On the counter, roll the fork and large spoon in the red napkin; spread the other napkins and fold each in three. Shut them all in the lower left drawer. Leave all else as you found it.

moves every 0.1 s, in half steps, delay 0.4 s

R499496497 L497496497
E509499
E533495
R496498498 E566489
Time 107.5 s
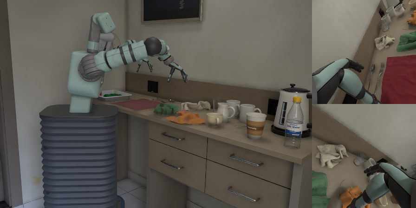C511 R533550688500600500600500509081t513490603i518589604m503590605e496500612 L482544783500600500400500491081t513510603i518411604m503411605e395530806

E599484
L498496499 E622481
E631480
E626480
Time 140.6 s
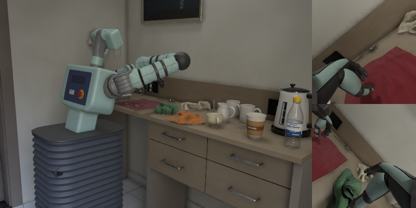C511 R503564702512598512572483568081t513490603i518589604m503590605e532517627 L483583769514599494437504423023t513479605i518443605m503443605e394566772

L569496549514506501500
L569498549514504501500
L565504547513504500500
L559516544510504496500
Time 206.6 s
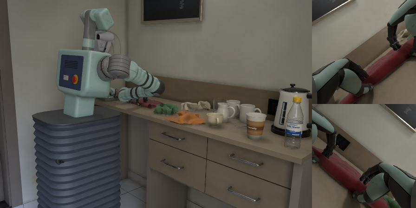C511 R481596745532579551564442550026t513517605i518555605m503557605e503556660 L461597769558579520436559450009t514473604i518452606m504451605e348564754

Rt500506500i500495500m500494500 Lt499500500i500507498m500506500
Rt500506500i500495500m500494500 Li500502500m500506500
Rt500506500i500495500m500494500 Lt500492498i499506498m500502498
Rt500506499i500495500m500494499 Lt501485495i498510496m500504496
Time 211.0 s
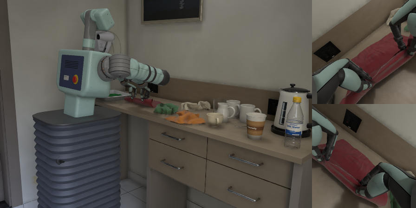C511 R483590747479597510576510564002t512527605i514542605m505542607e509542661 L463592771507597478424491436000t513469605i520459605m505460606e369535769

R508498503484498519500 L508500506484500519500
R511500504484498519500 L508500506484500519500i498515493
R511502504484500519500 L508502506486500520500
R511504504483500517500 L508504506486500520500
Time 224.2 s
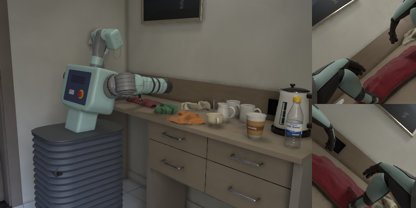C511 R485588749537578551562439549070t513498604i517581606m503581605e514557670 L463589776558578523438561451064t513499605i518423606m504423606e351556769

R500506497 L502504499
hold
hold
hold
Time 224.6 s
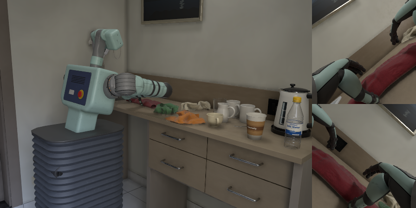C511 R486592749537578551562439549070t513498604i517581606m503581605e514561670 L464592776558578523438561451064t513499605i518423606m504423606e352557769

Rt500505500i500496500m500495500 L500498497t500496500i500503500m500505500
R500498497 L500500497
R500500497t500505500m500495500 L499502498t500496500i500503500
R502502499t500505500i500497500m500495500 Lt500496500i500503500m500505500
Rt500505500i500496500m500495500 L502500499t500496500i500503500m500505500
R500500497t500505500m500495500 L502502499t500496500i500503500m500505500
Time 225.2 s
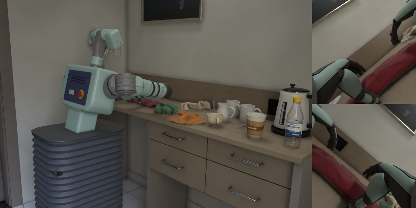C511 R486592749537578551562439549069t513498604i517580606m503580605e514563669 L464593776558578523438561451063t513498605i518423606m504424606e352558769

R500502497t500505500i500497500m500495500 Lt500496500i500504500m500505500
Rt500504500i500496500m500495500 L500500497t500496500i500504500m500505500
R500500497t500504500m500495500 L500502497t500496500i500504500m500506500
R500500497t500504500i500496500m500495500 L500502497t500496500i500504500m500506500
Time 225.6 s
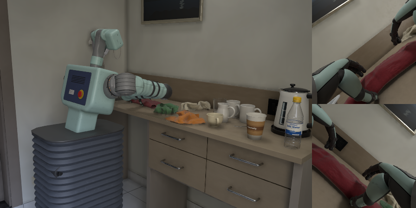C511 R486593749537578551562439549055t513506605i517575606m503573605e514563669 L464594777558578523438561451051t513493605i518427606m504431606e352559769

R502502499t500504500i500496500m500495500 L502502499t500496500i500505500m500506500
Rt500504500i500496500m500495500 Lt499496500i500505500m500506500
R502500499t500504500i500495500m500495500 L502502499t499496500i500505500m500506500
R500500497t500504500i500495500m500495500 L502502499t499496500i500506500m500506500
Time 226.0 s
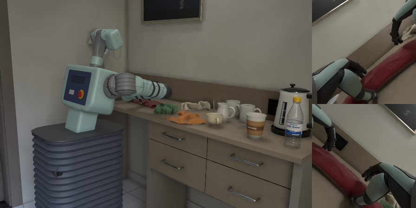C511 R486594749537578551562439549047t513510604i517571606m503568605e514564669 L464595777558578523438561451042t513489605i518431606m504436606e352560769

R500500497t500504500i500495500m500495500 L502502499t500496500i500506500m500506500
R500500500t500504500i500494500m500495500 L502502499t500496500i500506500m500506500
R502500499t500504500i500494500m500495500 L502502499t500496500i500507500m500506500
R500500497t500504500i500494500m500495500 L502502499t500496500i500507499m500506499
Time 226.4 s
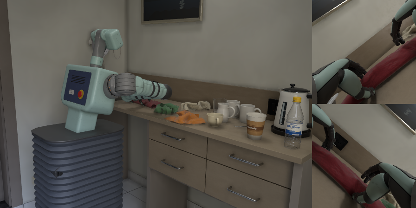C511 R486595749537578551562439549038t513514605i517566606m504562605e514564669 L464596777558578523438561451031t513483605i518437606m504443606e352561769

R500500497t500504500i500494500m500495500 L502502499t500496500i500507499m500506499
R502500499t499504500i500494500m500495500 L500502497t499497500i500506499m500506499
Rt499505500i500494500m500495500 Lt499497500i500504500m500505500
Rt500505500i500493500m500501500 Lt499497500i500504500m500505500
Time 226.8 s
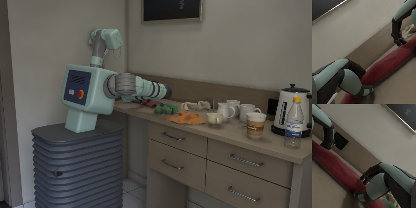C511 R486595749537578551562439549027t513518605i517560606m504556605e513564669 L464597777558578523438561451018t513478604i518444606m504450606e353562769

Rt500505500i500493500 L502498499t499497500i500504500m500505500
Rt500505500i500492499 Lt500496500i500504500
Rt500506500i500497499 Lt500496500i500504500m500504499
Rt500506500 Lt500495500i500504500
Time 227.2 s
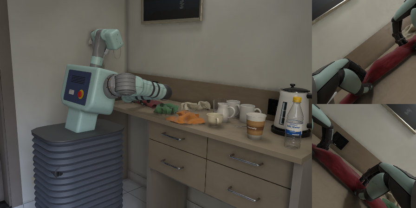C511 R487596749537578551562439549015t513523605i517552606m504550605e513564669 L465597777558578523438561451006t513473604i518452605m504457605e353562769

Rt500507500 Lt500494500i500505500m500503499
R499500498t500507499 Lt500493500i500505499m500502499
Rt500507499 Lt500494499i500504499
Rt500508499 Lt501489497i499505498m500506497
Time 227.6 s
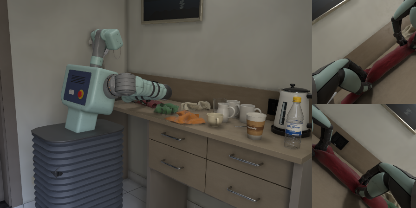C511 R487596749537578551562438549011t513527605i517549606m504553605e513564669 L465597777558578523438561451001t513471605i518455605m504459606e353562769

Lt501483494i498510496m500508496
Rt500507499 Lt502478491i498512494m501510495
Ri500494498m500498499
Rt501509497i500491497m500497499
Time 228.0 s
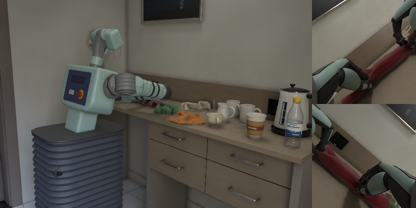C511 R486596749537578551562439549007t513532605i517550606m504553605e513564669 L465597777558578523438561451000t513470606i518458605m503458607e353562769

Lt502480492
Li497512495
hold
hold
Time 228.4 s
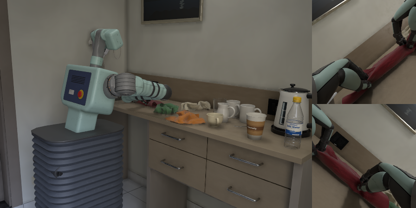C511 R486596749537578551562439549003t512536605i518551606m504552605e513564669 L465597777558578524438561451000t513468605i519459605m504459607e353562769

R500496497497500503500 L500498500497500503500
R502494499495500507500 L500496500495500507500
R502492499492500509500 L502492499492498509500
R500490497489498512500e507480499 L502490499491498513500
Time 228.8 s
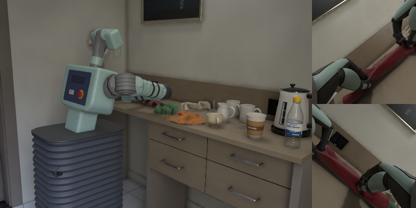C511 R486596749537578551562439549002t513536605i518551606m504551605e513564669 L465597777558578524438561451000t512468605i516458605m504459607e353562769

R500486497487498516500e509476498 L500486497487500516500
R502484496487498519500e509480495 L500484497484500519500
R500486497486498520500t501508497e509482495 L499486498483498520500
R502486499483500520500t501508497i499493498e506482498 L502486499486498520500
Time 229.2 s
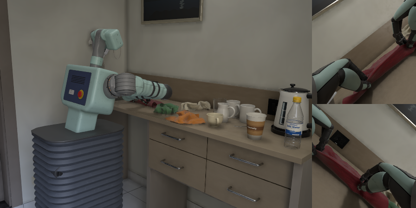C511 R486596750532582547565445552002t513536605i518550606m504551605e514562669 L465597777553582520435555448000t511468605i515458605m504459607e355558770

R502486499483500520500t501510496i499492497m500498499e506484498 L503486500486500520500
R503488500484500519500e506486498 L501488502483500520500
R504490502486500520500t501512495i499491497e506488498 L503488500483500520500
R506488500484500522500t502513495i499490497 L504488502484500522500
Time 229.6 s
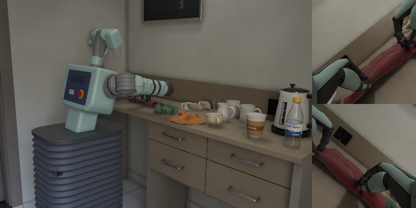C511 R486593749519590538571461558000t513537605i518548605m504551605e516558668 L464595777541591511429539442000t511468605i515458605m504459607e358550772

R506488500483500520500t502514494m500497499 L504490502484500522500
R506490500484500519500t502515494i500489496 L506490500484500519500
R506490500484500519500t502517493i500488495m500497499 L506490500484500519500
R507492502484500519500i499488495m500497499 L505492503483500520500
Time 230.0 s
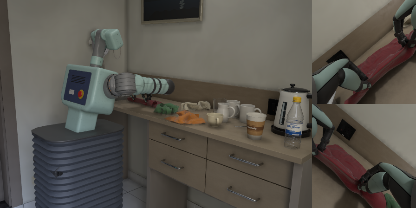C511 R486592750506596528575477562000t512537605i518548605m503550604e517555668 L465593777528596500425523438000t511468605i515458605m504460607e361546773

R507494505486500520500 L505494503484500522500
R507496505486500520500 L507496505486500520500
R508496503484500519500 L510496505484500519500
R508498503483500520500 L507498505484498519500
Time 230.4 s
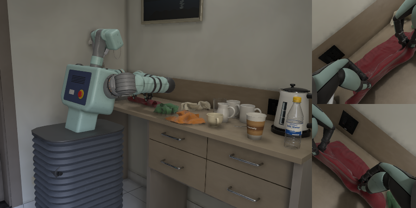C511 R487591750492598515577497563000t513537605i519547606m503549604e517553668 L465592778513598488423503437000t511469605i514458605m504460606e367543774

R508498503484500519500 L507498505486498520500
R508498503484500519500 L510498505486500520500
R510498505486500520500 L510498505484500519500
R510502505486500520500 L509500508484500519500
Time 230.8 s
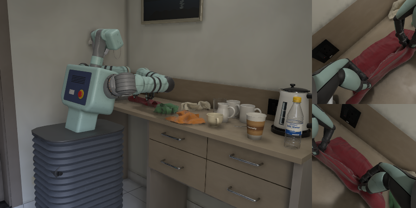C511 R488590751477597503576516562000t512537605i517548606m503549604e516552669 L467592779498597476424483438000t511469605i514458605m504460606e374543775

R511504506484500519500 L509502508486500520500
R512502508484500519500 L509504508486500520500
R511502506484500519500 L509502508484500519500
R511504506486500517500 L511504506484500519500
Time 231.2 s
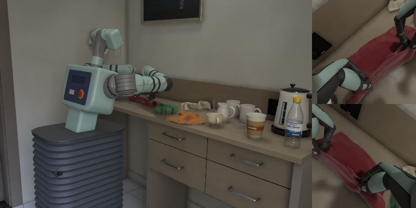C511 R490591753460591490572538559000t512537605i517548606m503549604e513552672 L468592781482591463429462441000t511469605i515458605m504460606e386542775

R512504508487500516500 L512504508487500519500
R511504506489500515500 L512504508491500513500
R508504503491500511500 L510500505492500509500
R506500500494500505500 L504500502495500507500
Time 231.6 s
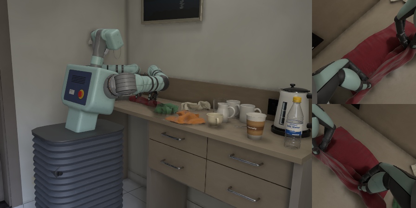C511 R492592755448583480565553554000t512537605i517548606m503549604e508552676 L470593782470583453435447446000t511469605i515458605m504460606e394543775

R503498497497500503500 L503500500497500505500
hold
L500496497
hold
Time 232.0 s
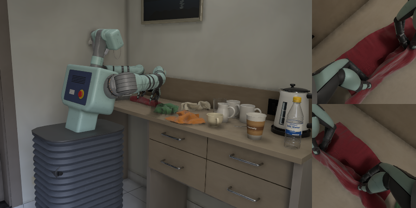C511 R494593757439574472558566548000t512537605i517548606m503549604e496548684 L472594784461574445442434452000t511469605i515458605m504460606e406544772

hold
hold
hold
R499498493502500499500 L500498497502500499500
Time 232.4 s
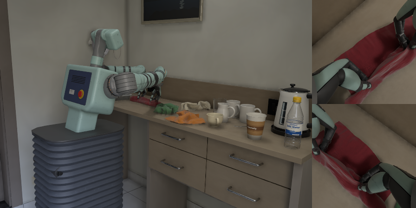C511 R495593758438573472557567547000t511537605i517548606m503549604e494547685 L473595785460573445443433453000t511469605i515458605m504460606e407544771

R499500493505500496500 L502498499503500497500
R500502494506500495500 L501500502503500497500
R503504495505500493500 L503500500503500497500
R502502496506500492500 L503500500503500495500
R500502497508500493500 L501502502503500495500
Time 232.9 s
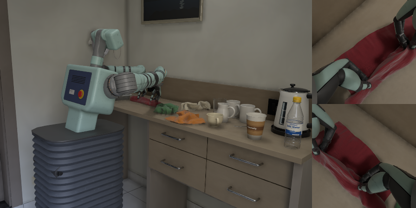C511 R495593758439574472558566548000t511537605i517548606m503549604e496548684 L473595785460574445442433453000t511469605i515458605m504460606e407544772

R502504496506500495500 L502502499503500497500
R502504496505500496500 L502500499503500497500
hold
hold
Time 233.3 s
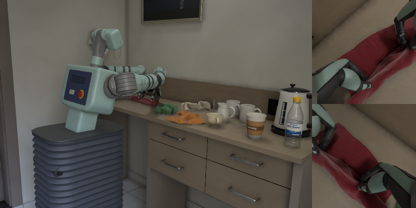C511 R495595758443579476562560551000t511537605i517547605m503550604e500550681 L474596786463576447440436451000t511469605i515458605m504460606e406545772

hold
hold
hold
Rt503516493i500489496 Lt503480492i502512495m500507496
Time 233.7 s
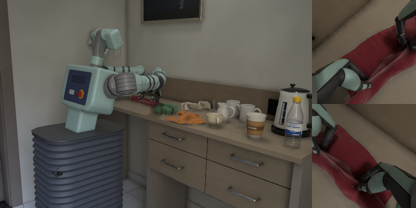C511 R496595759445581478563557552000t511536605i517547605m503549604e501551681 L474596786464577448439438450000t511469605i515458605m504460606e406545772

Rt502506497i500496498m500501500 Lt502490496i502505498m499498498
Rt501491500i500507500m500507501 Lt502504498i502491500m499489499
Rt501483500i500513500m500511501 Lt501512499i503483500m499481499
Rt501481500i500514500 Lt501515500i502482501m500481501
Lt500512500i502486500m500487500
Rt500494500i500504500 Lt500505500i501494500
Rt500499500 Li500499499m500494500
